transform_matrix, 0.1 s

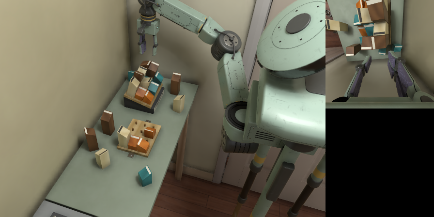R 668 -359 210, 0 1 -100, 99 -13 0, 43. Base. Camera 310 713 932, 19 -70 -69, -96 -28 2
matrix: 0.133 0.991 0.001 0.668 0.991 -0.133 0.007 -0.359 0.007 0.000 -1.000 0.210; gripper: 0.043
base: 0.000 0.000 0.000

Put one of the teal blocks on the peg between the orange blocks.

matrix: 0.244 0.970 0.004 0.676 0.970 -0.244 -0.001 -0.382 0.000 0.004 -1.000 0.177
